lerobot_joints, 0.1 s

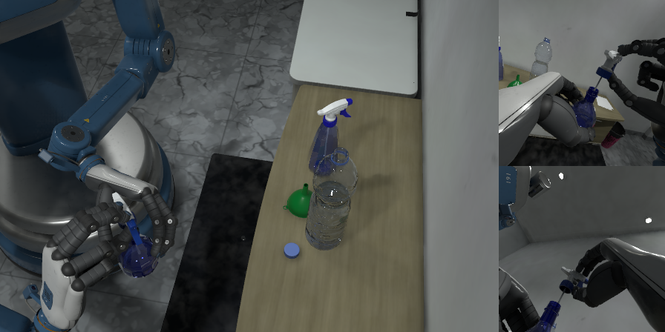R joints 60 32 -97 65 36 94 40, 682 -44 328, -8 99 13, -8 -14 99, 36, tips 21 38 176, 34 95 178, 9 95 177, -14 61 80, -32 60 72. L joints 3 8 -49 110 -62 -70 130, 655 -30 179, 82 -35 -46, -49 -85 -21, 69, tips 22 -20 177, 30 -109 178, 6 -112 178, -17 -107 173, -39 -108 155. Torso joints 231. Camera 1229 -154 1151, -51 35 -79, 57 82 0
{"right_j1.pos": 59.5, "right_j2.pos": 31.6, "right_j3.pos": -97.2, "right_j4.pos": 64.5, "right_j5.pos": 35.7, "right_j6.pos": 93.6, "right_j7.pos": 40.3, "right_grip.pos": 26, "right_thumb_x.pos": 21.3, "right_thumb_y.pos": 38.1, "right_thumb_z.pos": 176.4, "right_index_x.pos": 33.8, "right_index_y.pos": 95.4, "right_index_z.pos": 177.8, "right_middle_x.pos": 9.2, "right_middle_y.pos": 94.9, "right_middle_z.pos": 177.4, "right_ring_x.pos": -14.2, "right_ring_y.pos": 61.2, "right_ring_z.pos": 79.6, "right_little_x.pos": -31.5, "right_little_y.pos": 59.8, "right_little_z.pos": 71.9, "left_j1.pos": 2.6, "left_j2.pos": 7.5, "left_j3.pos": -49.0, "left_j4.pos": 110.1, "left_j5.pos": -61.8, "left_j6.pos": -70.1, "left_j7.pos": 130.1, "left_grip.pos": 50, "left_thumb_x.pos": 21.7, "left_thumb_y.pos": -20.4, "left_thumb_z.pos": 176.8, "left_index_x.pos": 29.7, "left_index_y.pos": -108.9, "left_index_z.pos": 178.1, "left_middle_x.pos": 5.9, "left_middle_y.pos": -111.7, "left_middle_z.pos": 178.1, "left_ring_x.pos": -17.5, "left_ring_y.pos": -106.8, "left_ring_z.pos": 172.9, "left_little_x.pos": -38.8, "left_little_y.pos": -108.2, "left_little_z.pos": 155.1, "t1.pos": 231.2}

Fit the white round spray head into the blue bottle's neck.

{"right_j1.pos": 58.3, "right_j2.pos": 30.1, "right_j3.pos": -97.7, "right_j4.pos": 61.4, "right_j5.pos": 35.2, "right_j6.pos": 95.4, "right_j7.pos": 40.1, "right_grip.pos": 16, "right_thumb_x.pos": 22.9, "right_thumb_y.pos": 54.0, "right_thumb_z.pos": 172.5, "right_index_x.pos": 32.6, "right_index_y.pos": 87.0, "right_index_z.pos": 175.9, "right_middle_x.pos": 8.7, "right_middle_y.pos": 86.9, "right_middle_z.pos": 174.4, "right_ring_x.pos": -14.6, "right_ring_y.pos": 60.7, "right_ring_z.pos": 79.8, "right_little_x.pos": -30.8, "right_little_y.pos": 59.3, "right_little_z.pos": 72.2, "left_j1.pos": 2.6, "left_j2.pos": 7.6, "left_j3.pos": -49.0, "left_j4.pos": 110.2, "left_j5.pos": -61.9, "left_j6.pos": -70.1, "left_j7.pos": 130.1, "left_grip.pos": 39, "left_thumb_x.pos": 22.7, "left_thumb_y.pos": -40.3, "left_thumb_z.pos": 174.6, "left_index_x.pos": 29.7, "left_index_y.pos": -99.3, "left_index_z.pos": 176.8, "left_middle_x.pos": 5.8, "left_middle_y.pos": -105.4, "left_middle_z.pos": 176.9, "left_ring_x.pos": -17.6, "left_ring_y.pos": -104.5, "left_ring_z.pos": 172.3, "left_little_x.pos": -38.8, "left_little_y.pos": -108.5, "left_little_z.pos": 155.1, "t1.pos": 231.2}
